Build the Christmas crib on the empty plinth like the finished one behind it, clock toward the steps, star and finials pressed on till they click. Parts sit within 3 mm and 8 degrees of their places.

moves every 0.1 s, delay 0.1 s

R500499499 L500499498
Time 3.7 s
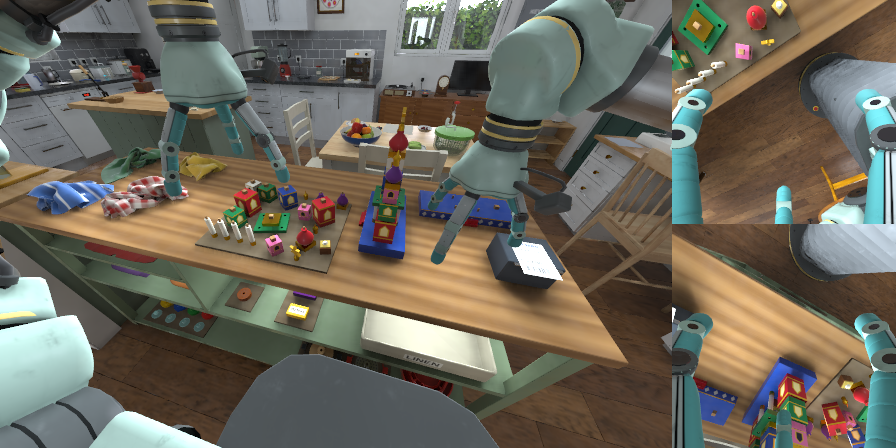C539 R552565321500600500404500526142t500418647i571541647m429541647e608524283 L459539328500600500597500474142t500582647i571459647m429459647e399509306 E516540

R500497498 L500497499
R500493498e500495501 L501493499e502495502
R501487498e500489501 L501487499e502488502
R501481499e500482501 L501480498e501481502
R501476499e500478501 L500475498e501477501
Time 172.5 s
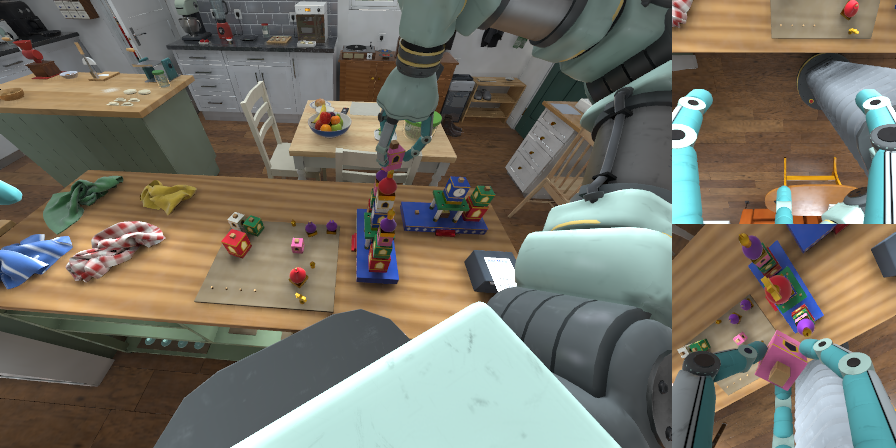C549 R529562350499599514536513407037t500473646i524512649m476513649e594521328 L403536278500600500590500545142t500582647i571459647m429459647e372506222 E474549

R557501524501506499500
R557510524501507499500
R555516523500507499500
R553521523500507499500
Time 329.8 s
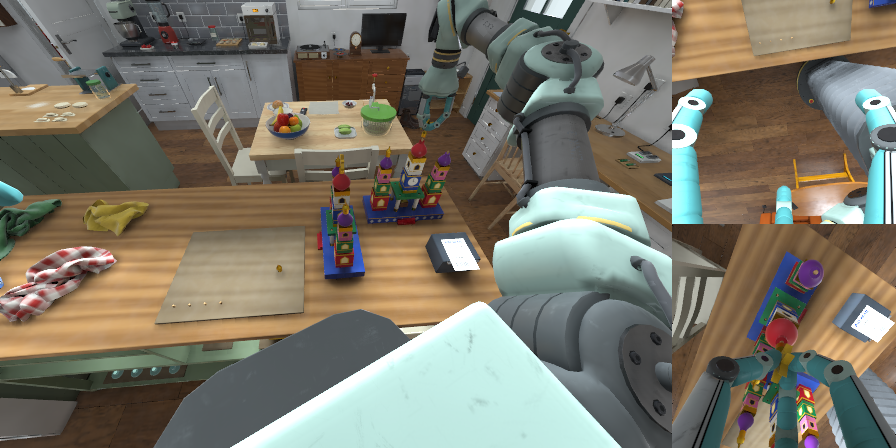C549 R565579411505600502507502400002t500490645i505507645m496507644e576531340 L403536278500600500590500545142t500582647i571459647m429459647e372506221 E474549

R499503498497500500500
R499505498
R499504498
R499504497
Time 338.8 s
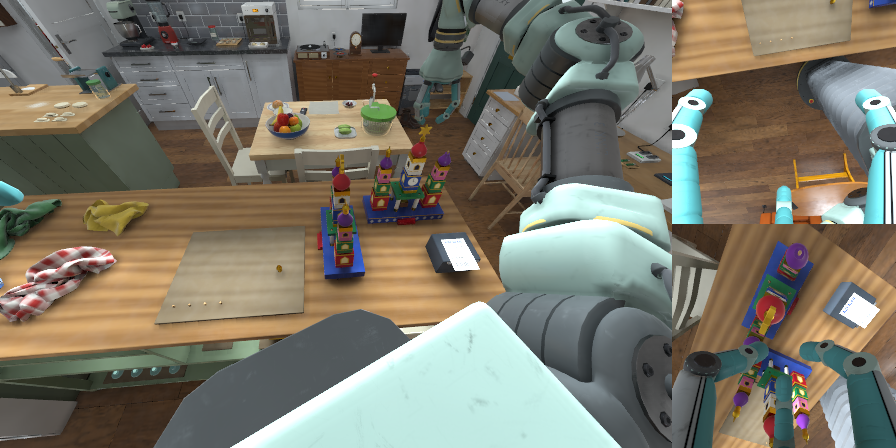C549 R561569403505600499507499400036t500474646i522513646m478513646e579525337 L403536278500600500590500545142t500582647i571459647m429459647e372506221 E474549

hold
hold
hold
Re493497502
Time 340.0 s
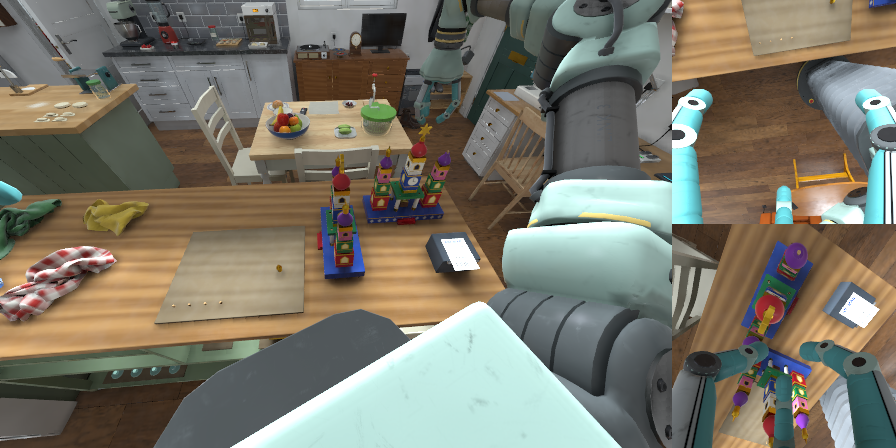C549 R561569403505600499507499400036t500474646i522513646m478513646e577517335 L403536278500600500590500545142t500582647i571459647m429459647e372506221 E474549

Re490494501
hold
hold
hold
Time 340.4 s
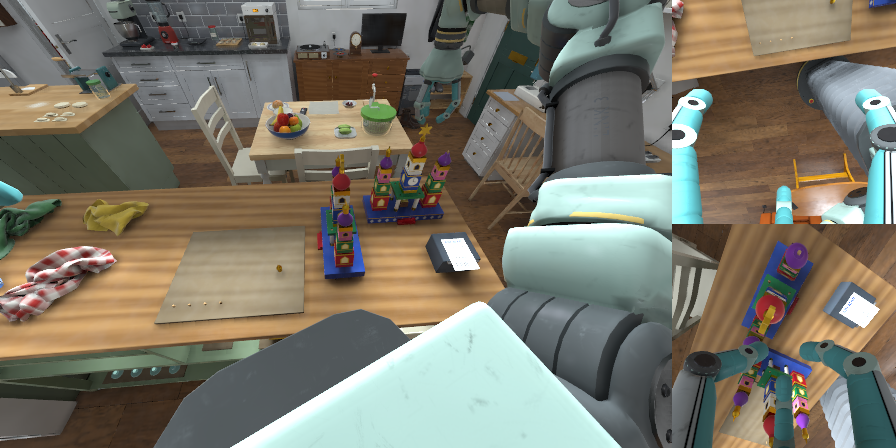C549 R561569403505600499507499400036t500474646i522513646m478513646e575513334 L403536278500600500590500545142t500582647i571459647m429459647e372506221 E474549

hold
R487498490500497499500t500502499i497498499m503498499e501501500
R474497482500495499500t500512495i485491493m515491493e505500499
R459495474500492499500t500504499i495497498m505497498e507501498
R452494469500490500500t500513495i483490492m516491492e504504501
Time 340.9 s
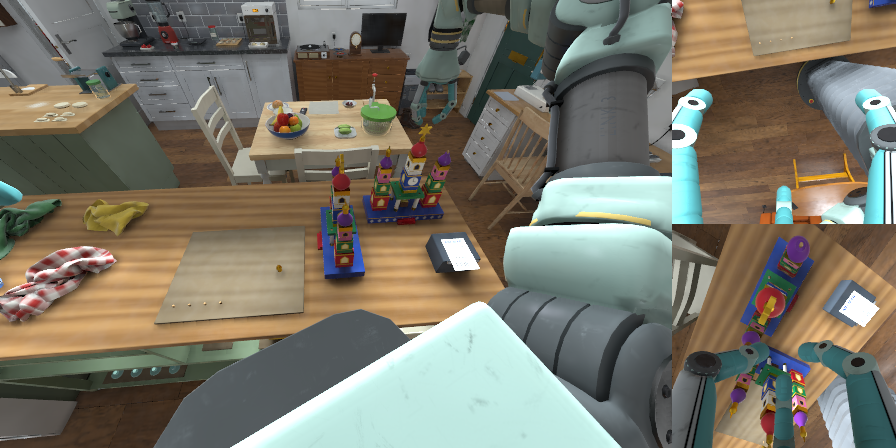C549 R557569400506600499510499401028t500477645i519511645m481511645e576513333 L403536278500600500590500545142t500582647i571459647m429459647e372506221 E474549

R447493467500488500500t500497502i502501502m498501502e498504503
R446494467499488499500t500495503i508504504m492505504
R446494467499488499500
R445495467499488499500
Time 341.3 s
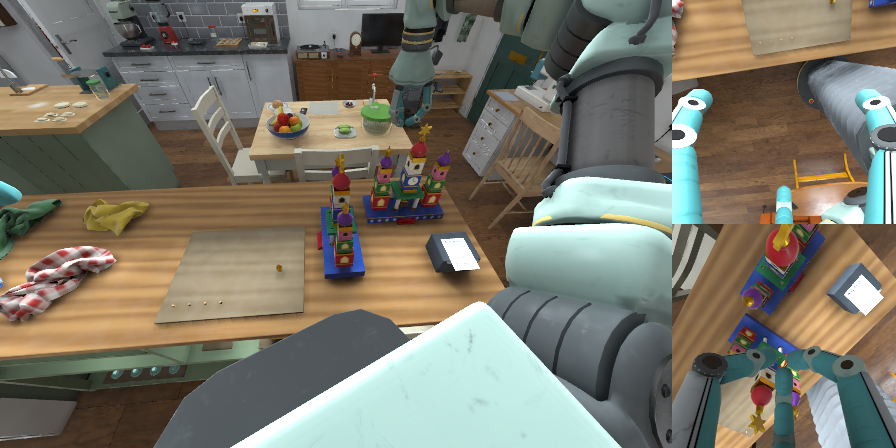C549 R538567389507600500524499403016t500481644i513507643m487507643e577513333 L403536278500600500590500545142t500582647i571459647m429459647e372506221 E474549

R446496466500489500500i503502501m497502501
R446496466500489500500
R447497467500488500500
R447498467499488499500
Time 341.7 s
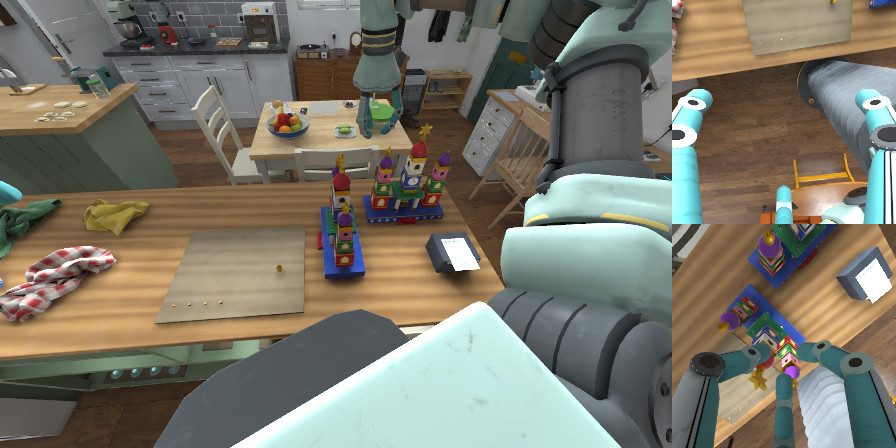C549 R518566377508600501538498408031t500477647i520511646m480512646e570510334 L403536278500600500590500545142t500582647i571459647m429459647e372506221 E474549

R447499467499488499500
R446502467500488500500
R447508468500488500500
R450515469500488500500
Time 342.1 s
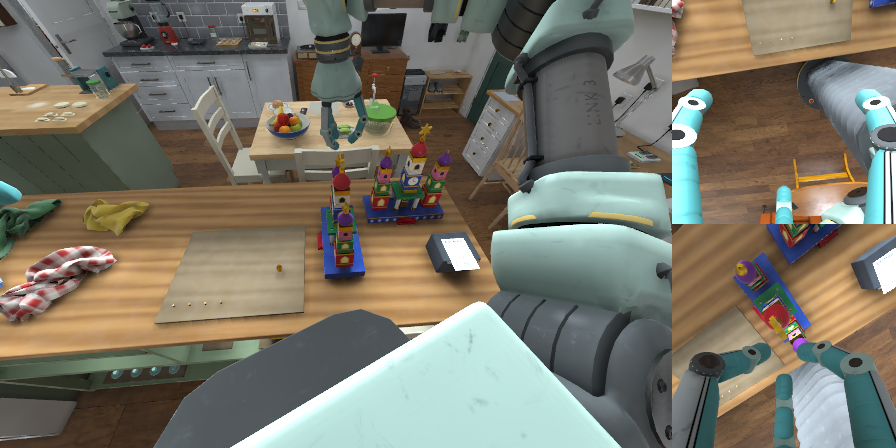C549 R498566365510600502552497415031t500477647i520512646m480512646e558508336 L403536278500600500590500545142t500582647i571459647m429459647e372506221 E474549

R454525471500488500500
R458533473500488500500
R464542477500488500500
R470548480500488500500
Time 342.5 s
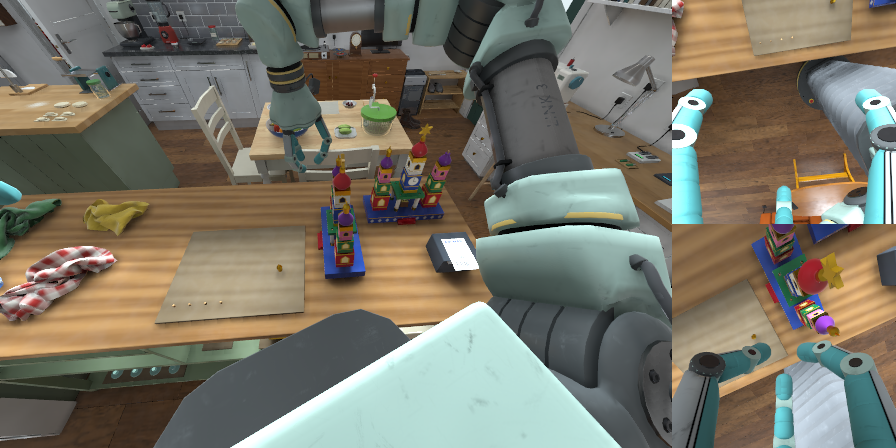C549 R482573356510599504563497423031t500477647i520512646m480512646e544511338 L403536278500600500590500545142t500582647i571459647m429459647e372506221 E474549

R475553484500488500500
R478555485500489500500
R480556486500489499500
R481556486501488499500
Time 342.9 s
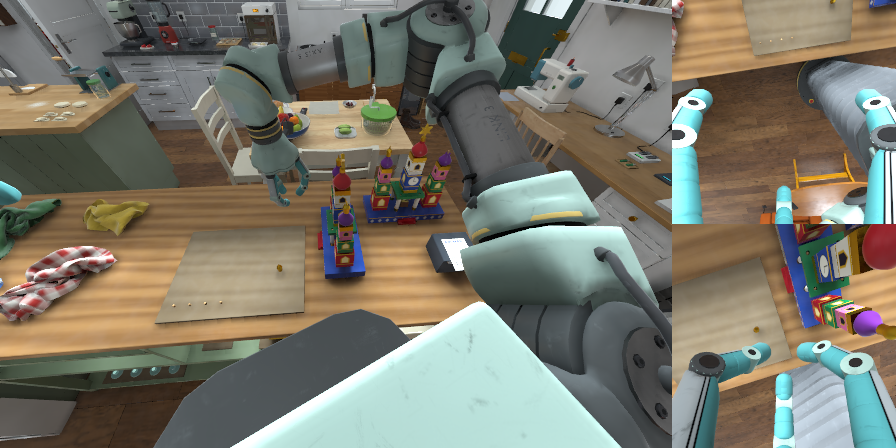C549 R470591349510599505574496433031t500477647i520512646m480512646e533522342 L403536278500600500590500545142t500582647i571459647m429459647e372506221 E474549

R480556486501488500500
R480556486501488500500
R481556487500488500500
R483556488500488500500
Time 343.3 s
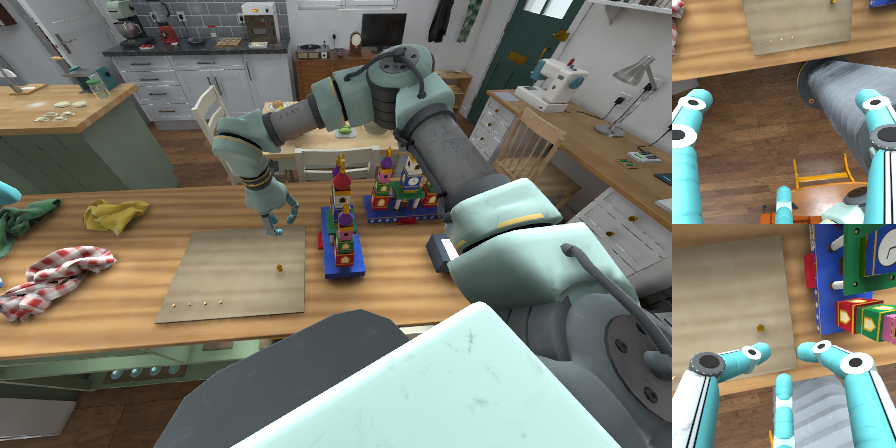C549 R461615343510599508585495447031t500477647i520512646m480512646e522535343 L403536278500600500590500545142t500582647i571459647m429459647e372506221 E474549

R486555490501488500500
R489553491501488500500
R492547493501489500500
R495541495500490500500
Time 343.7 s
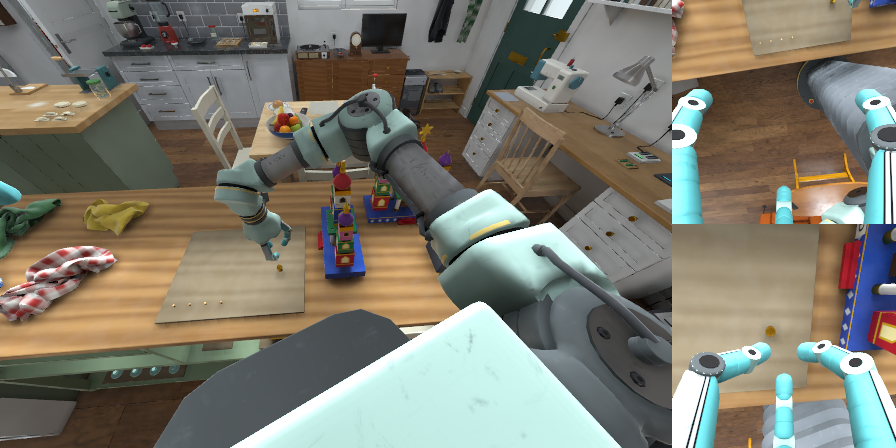C549 R455637339510599510592494461031t500477647i520512646m480512646e513549342 L403536278500600500590500545142t500582647i571459647m429459647e373506221 E474549

R498532497
R500524498501497501500
R501514499501499501500
hold
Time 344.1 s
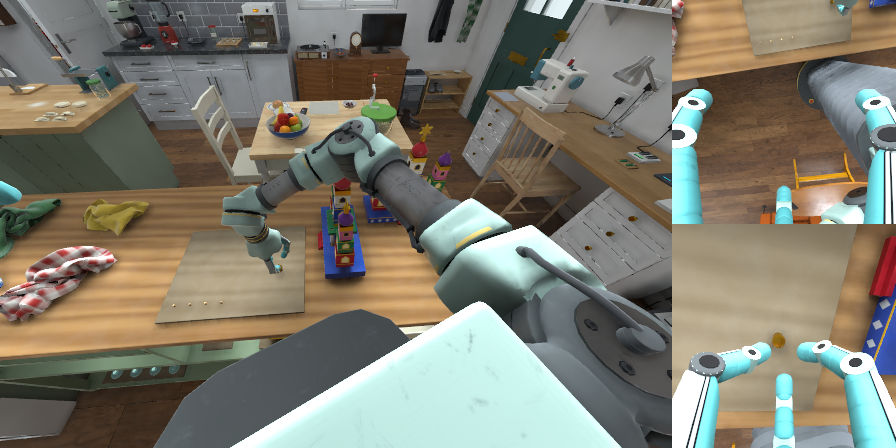C549 R454650338509599511595494469031t500477647i520512646m480512646e510558340 L403536278500600500590500545142t500582647i571459647m429459647e373506221 E474549

R501500500500500500500
hold
hold
R502498499
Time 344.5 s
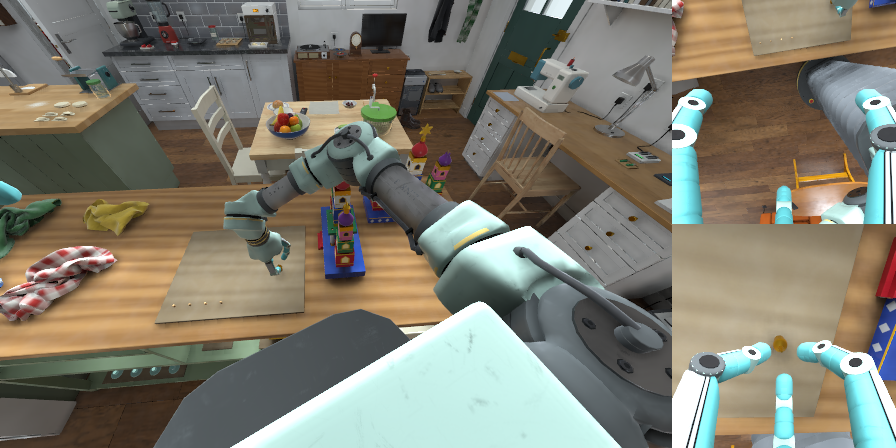C549 R453652338509599511595495470031t500477647i520512646m480512646e509559340 L403536278500600500590500545142t500582647i571459647m429459647e373506221 E474549

hold
R502500500
R501502502
R501508502
R500514501500500501500
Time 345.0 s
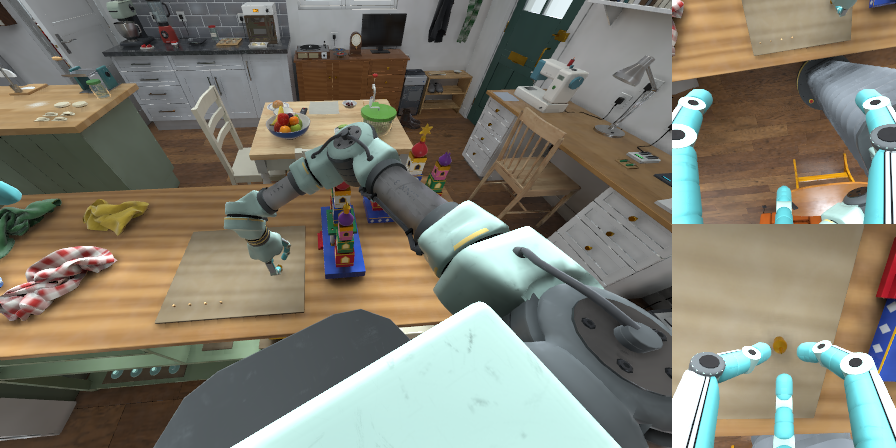C549 R453653339509599511595495470031t500477647i520512646m480512646e509560340 L403536278500600500590500545142t500582647i571459647m429459647e373506221 E474549

R501518500
R501516500
R502511499
hold
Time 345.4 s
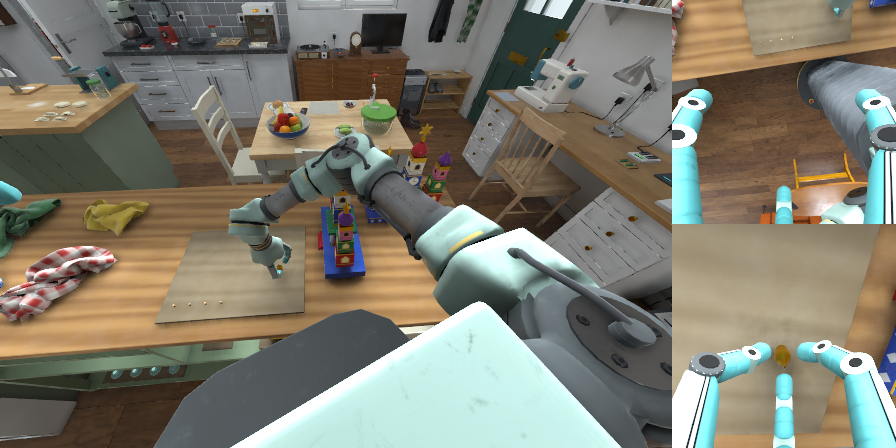C549 R453659339509599511595495470031t500477647i520512646m480512646e509564339 L403536278500600500590500545142t500582647i571459647m429459647e373506221 E474549

R502501499
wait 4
R502498501
R502498502
hold
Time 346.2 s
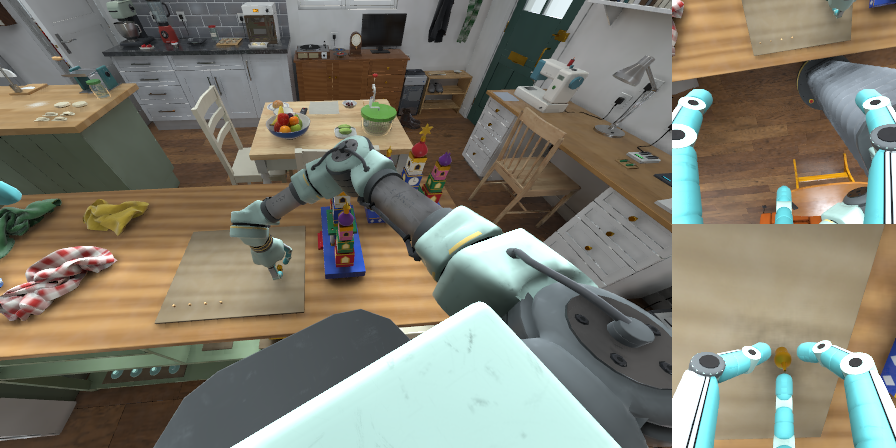C549 R453660339508599511595495470031t500477647i520512646m480512646e509566339 L403536278500600500590500545142t500582647i571459647m429459647e373506221 E474549

hold
hold
R501499498t500505500i496498500m503498500
R500499497
Rt500505500i496498500m503498500
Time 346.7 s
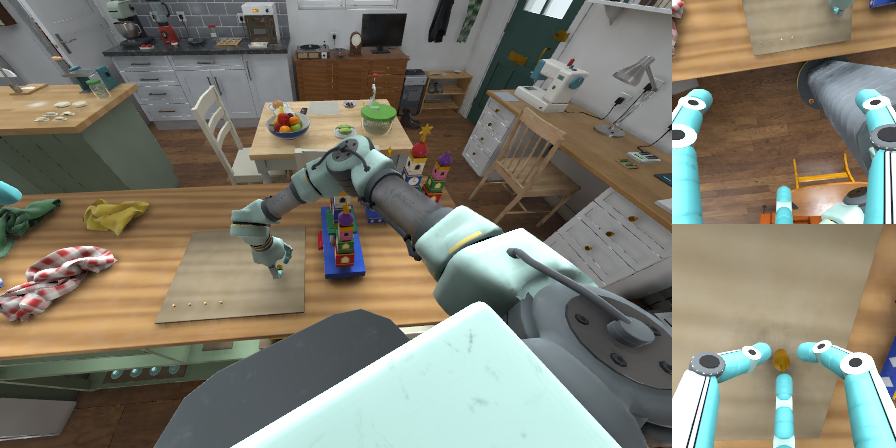C549 R453660340508599511595495470031t500477647i520512646m480512646e509565339 L403536278500600500590500545142t500582647i571459647m429459647e373506221 E474549

Rt500505500i496498500m504498500
Rt500505500i496498500m503498500
Rt500505500i496498500m504498500
Rt500505500i496497500m504498500
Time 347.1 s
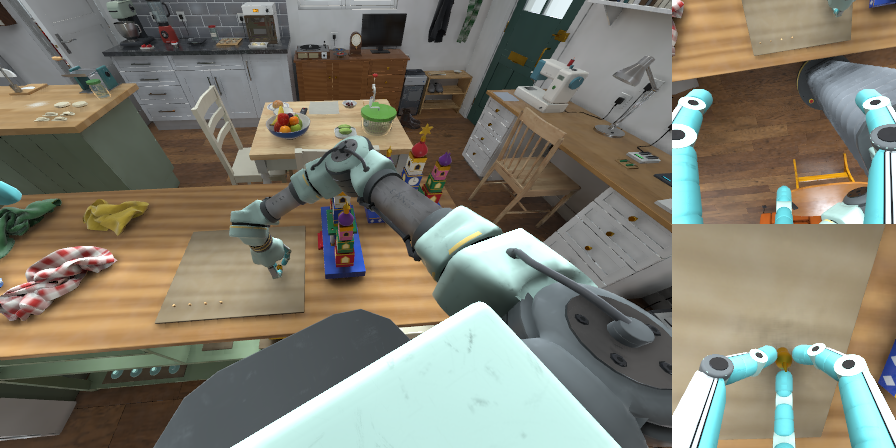C549 R453660339508599511595495469018t500484647i515509647m484509646e509566339 L403536278500600500590500545142t500582647i571459647m429459647e373506221 E474549

Rt500505500i496497500m504498500
Rt500501499i499499499m501499499
Rt500516490i479488485m520488486
Rt500531477i463479465m536479466
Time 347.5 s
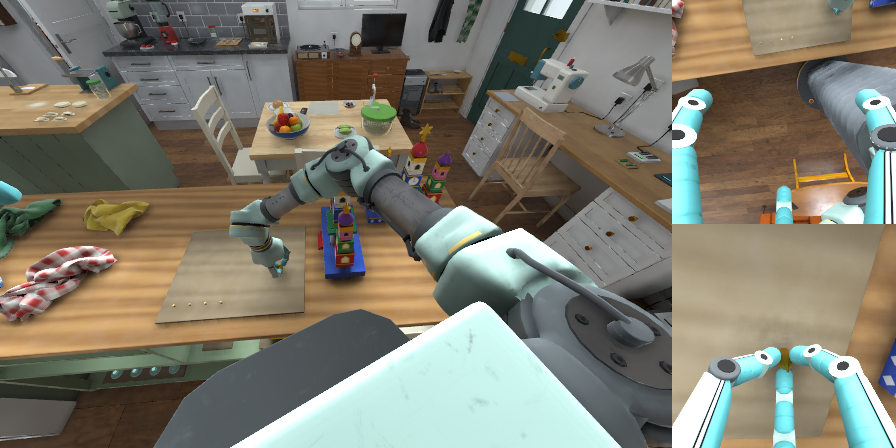C549 R453660339508599511595495470013t500487647i513508647m486508647e509565339 L403536278500600500590500545142t500582647i571459647m429459647e373506221 E474549

Rt500539466i456475448m543475449
Rt500537468i458476450m543476451
R502496499m542476452
R502484500t500535470
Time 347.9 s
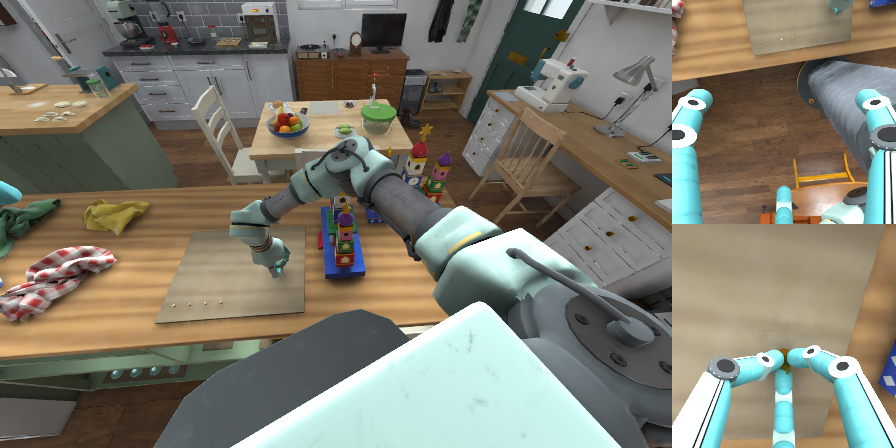C549 R453660339508599511595495470007t500491645i511506645m488507645e509566339 L403536278500600500590500545142t500582647i571459647m429459647e373506221 E474549

R503469500
R504453501
R506443502499499500500
R509438504499498500500
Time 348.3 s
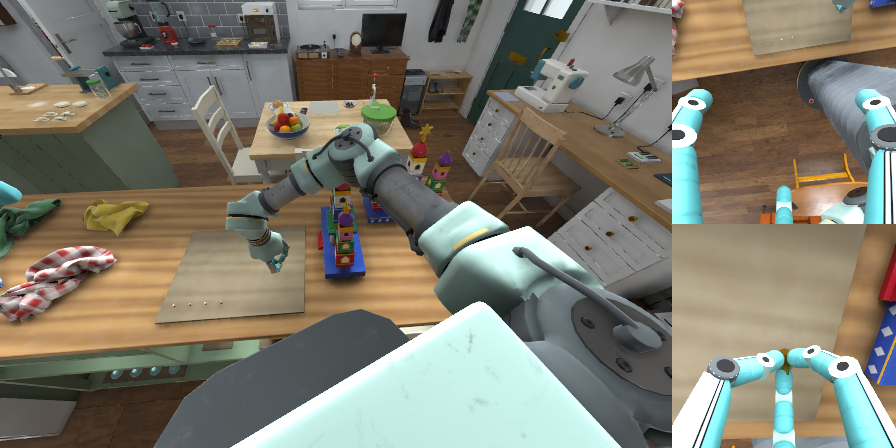C549 R454651339508599511595495470007t500491644i511507645m488507645e511559341 L403536278500600500590500545142t500582647i571459647m429459647e373506221 E474549

R512438505499498500500
R515438506500498500500
R517439508500498500500
R520440509
